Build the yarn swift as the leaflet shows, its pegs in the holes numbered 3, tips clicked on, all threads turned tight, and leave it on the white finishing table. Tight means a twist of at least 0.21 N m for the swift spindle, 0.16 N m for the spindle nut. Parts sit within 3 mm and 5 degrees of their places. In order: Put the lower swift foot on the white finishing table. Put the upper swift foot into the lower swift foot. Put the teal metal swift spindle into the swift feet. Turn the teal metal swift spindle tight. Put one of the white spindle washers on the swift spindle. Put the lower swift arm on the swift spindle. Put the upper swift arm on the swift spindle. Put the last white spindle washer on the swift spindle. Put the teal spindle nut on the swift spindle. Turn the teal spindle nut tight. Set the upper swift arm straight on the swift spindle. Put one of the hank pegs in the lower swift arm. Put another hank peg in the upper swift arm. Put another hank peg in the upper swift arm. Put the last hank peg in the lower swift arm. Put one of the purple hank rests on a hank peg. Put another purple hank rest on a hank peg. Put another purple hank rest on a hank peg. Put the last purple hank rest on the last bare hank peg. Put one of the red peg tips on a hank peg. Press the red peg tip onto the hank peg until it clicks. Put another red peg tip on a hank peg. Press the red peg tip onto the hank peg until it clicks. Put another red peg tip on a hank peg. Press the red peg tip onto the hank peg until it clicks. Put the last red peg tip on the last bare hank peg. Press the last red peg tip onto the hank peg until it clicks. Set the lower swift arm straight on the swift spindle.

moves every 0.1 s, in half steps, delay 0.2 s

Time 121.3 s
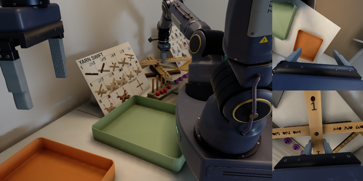C525 R537611602501600501479500598036e540519530 L458536334500600500488500401110e535469326

R500512497
hold
hold
R502496499
hold
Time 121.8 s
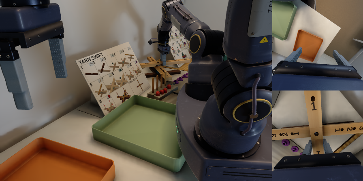C525 R537615602501600501479499598036e540521531 L458536334500600500488500401110e535469326

hold
R502498499
R500498500
R502500499
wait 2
R503498498
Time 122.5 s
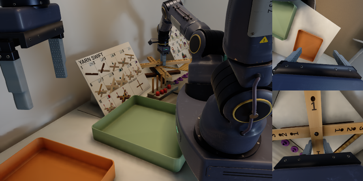C525 R537615602501600501479499598036e540522531 L458536334500600500488500401110e535469326

hold
hold
R502498499
hold
hold
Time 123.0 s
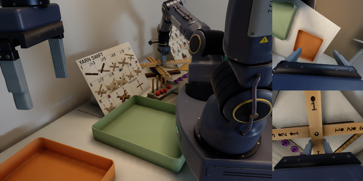C525 R537615602500600501479499598036e540522531 L458536334500600500488500401110e535469326

hold
R500504497
R500510497
R502512496
R500508497
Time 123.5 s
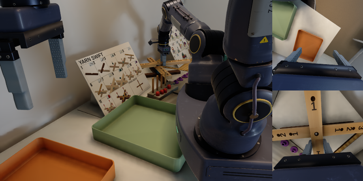C525 R537616602500600501479499598036e540522532 L458536334500600500488500401110e535469326

R502498499
R502498496
hold
R503498498
hold
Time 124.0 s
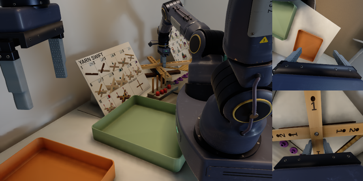C525 R537618602500600501479499598036e540523532 L458536334500600500488500401110e535469326

R503498500
hold
R500498500
R500500497
hold
hold
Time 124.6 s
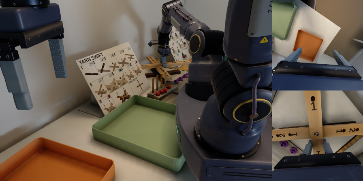C525 R537618602500600500479500598036e540524532 L458536334500600500488500401110e535469326

hold
hold
R502496499
R502494499
R500494497
R502496496500500500500
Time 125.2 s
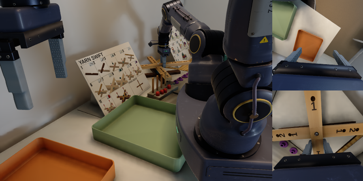C525 R537618602500600501479499598036e540523532 L458536334500600500488500401110e535469326

R503496498
R504496499
R503498500
R501498502
R500498500
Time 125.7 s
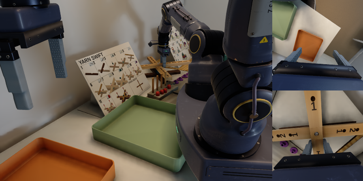C525 R537618602501600500479500598036e540523532 L458536334500600500488500401110e535469326

hold
R500498497
R502496496
hold
R503496498
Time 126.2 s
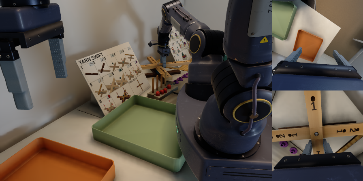C525 R537618602501600500479500598036e540524532 L458536334500600500488500401110e535469326

R503498500
hold
R502498499
hold
hold
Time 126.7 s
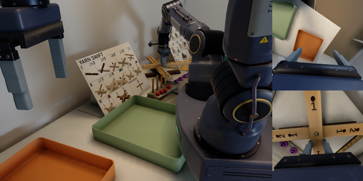C525 R537618602500600500479500598036e540524532 L458536334500600500488500401110e535469326

R500504497
R500510497
R502510499
R502500499
hold
hold
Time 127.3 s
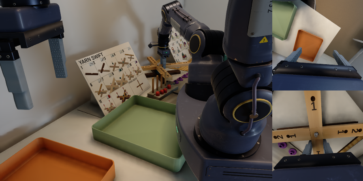C525 R537620602500600500479500598036e540525532 L458536334500600500488500401110e535469326

R502498499500500500512
hold
hold
hold
hold
hold
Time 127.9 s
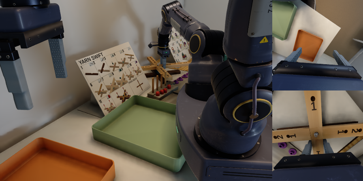C525 R537620602501600500479500598046e540525532 L458536334500600500488500401110e535469326

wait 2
R502478496
R508456494
R536442481
R568446464500500500496
R595460450
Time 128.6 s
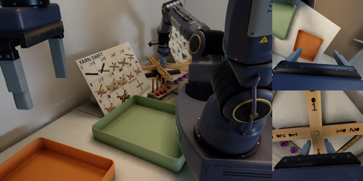C525 R538616602501600500479500598048e540522531 L458536334500600500488500401110e535469326

R608474444
R611486441
R613492440
R611498441
R614502441
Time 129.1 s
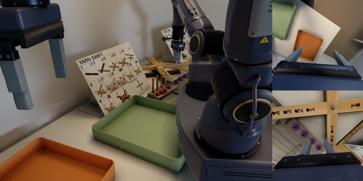C525 R561607589500600501479499598044e550504526 L458536334500600500488500401110e535469326

R611504441
R611506441
R613510440
R613512440498500501500
R611516441
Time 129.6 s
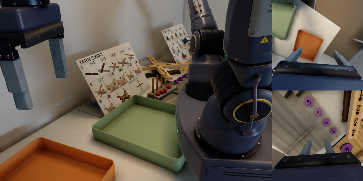C525 R593609572500600500479500598044e565498522 L458536334500600500488500401110e535470326

R611520441
R608524444
R603528447
R591532454
R573534460e557526499
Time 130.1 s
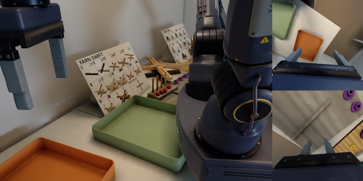C525 R622614557500600500479500598044e581502522 L458536334500600500488500401110e535470326

R549534473
R530530483
R512518493
hold
hold
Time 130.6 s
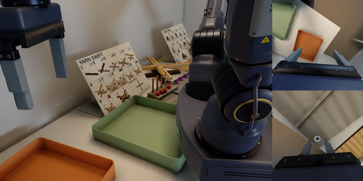C525 R636623550500600500479500598044e590507523 L458536334500600500488500401110e535469326

hold
hold
R499500498
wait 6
R500510500
R501522502
R501530502
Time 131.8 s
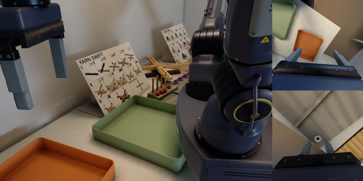C525 R637624550500600500479500598044e591508523 L458536334500600500488500401110e535469326

R503528500
R502524499
R500520497
hold
R500502500
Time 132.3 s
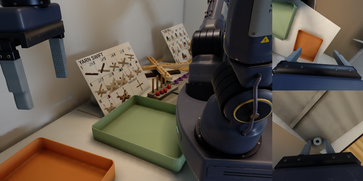C525 R637631550500600500479500598044e592513525 L458536334500600500488500401110e535469326

hold
R499500498501498502460
R500498497501498502460
R502498499500500500460
hold
hold
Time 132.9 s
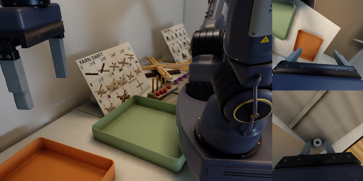C525 R637632550499600500478500598044e593514525 L458536334500600500488500401110e535469326

hold
R500498497500500500460
R500498497500500500471
hold
hold
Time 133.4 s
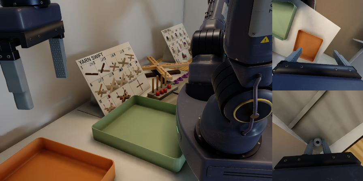C525 R637632550500600500478500598029e593514525 L458536334500600500488500401110e535469326

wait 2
R496480501
R485460506502498499500
R457444520502494499500
R429442532500490500500
R408444544498486501500
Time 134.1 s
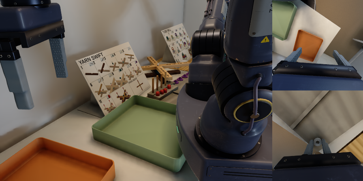C525 R633625552500600501476499597029e589508524 L458536334500600500488500401110e535469326

R399452549498484501500
R393460551500484500500
R389462552500484500500
R391468552500484500500
R391470552500484500500
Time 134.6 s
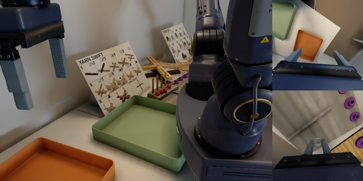C525 R609614564500600500464500593029e575500523 L458536334500600500488500401110e535469326

R389472552501484502500
R390476553501484502500
R388478554500484500500
R389482552500484500500
R387482553501484502500
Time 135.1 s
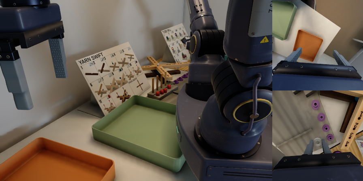C525 R580607578500600500451500587029e561497522 L458536334500600500488500401110e535469326

R389486552501482502500
R390492553500482500500
R391498552500484500500
R404504545500486500500
R421512538501488502500
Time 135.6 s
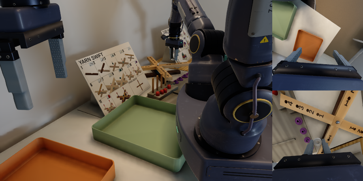C525 R550604593500600500438500579029e549504525 L458536334500600500488500401110e535469326

R447520525501492502500
R468522514501496502500
R485514506
hold
hold
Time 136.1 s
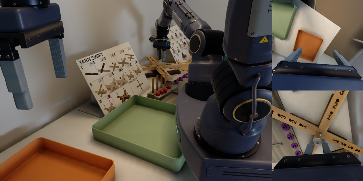C525 R534608601500600500432500574029e541517530 L458536334500600500488500401110e535469326

hold
hold
hold
R503498498
hold
hold
R503496498
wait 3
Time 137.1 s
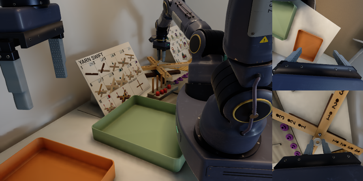C525 R534608601500600500432500574029e541517530 L458536334500600500488500401110e535469326

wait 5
R486502495500498500500
R471506492
R471512492500498500500
R484516495
R495520496
R500520497
